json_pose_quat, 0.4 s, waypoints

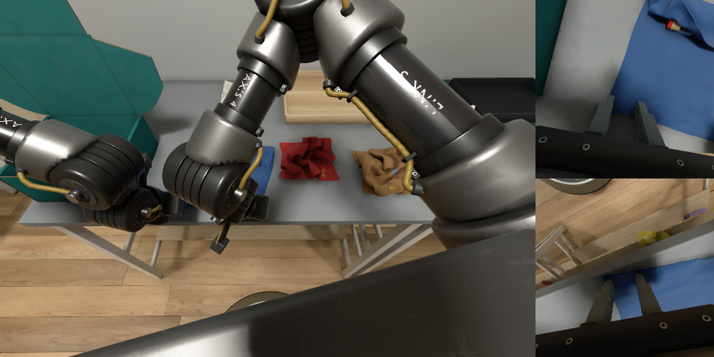R 374 -31 16, 31 -14 -94, 41 91 0, 31. L 447 136 17, 51 -17 -84, -32 -95 0, 32. Base. Head -14 55. Camera 119 -17 514, 56 -14 -82, -24 -97 0
{"right": {"position": [0.374, -0.031, 0.016], "rotation": [0.170, 0.206, 0.963, -0.035], "gripper": 0.031}, "left": {"position": [0.447, 0.136, 0.017], "rotation": [0.045, 0.948, -0.156, 0.275], "gripper": 0.032}, "base": [0.000, 0.000, 0.000], "head": [-0.243, 0.961]}

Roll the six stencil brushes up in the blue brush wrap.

{"right": {"position": [0.376, -0.029, 0.014], "gripper": 0.026}, "left": {"position": [0.447, 0.133, 0.015], "rotation": [0.044, 0.949, -0.156, 0.271], "gripper": 0.026}}
